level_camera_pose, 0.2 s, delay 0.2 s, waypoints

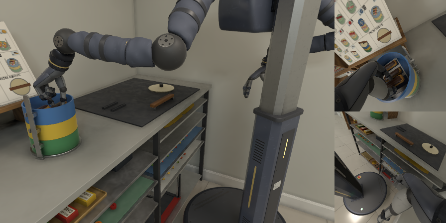R 458 374 1129, 15 92 -36, -97 21 12, 96, tips 15 -12 123, 21 106 124, 4 106 125, -13 107 122, -28 104 102. L -369 288 752, 12 99 -2, 98 -13 -17, 10, tips 15 -29 125, 15 -64 125, 7 -44 67, -10 -41 59, -21 -40 54. Base. Camera 1253, 0 39 92, 100 0 0
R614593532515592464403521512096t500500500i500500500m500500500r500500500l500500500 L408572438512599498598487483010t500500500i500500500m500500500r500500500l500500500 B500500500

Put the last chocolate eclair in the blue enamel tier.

R614593532515592463403521513096 L408574438512599498598487483000t500492498i501507498
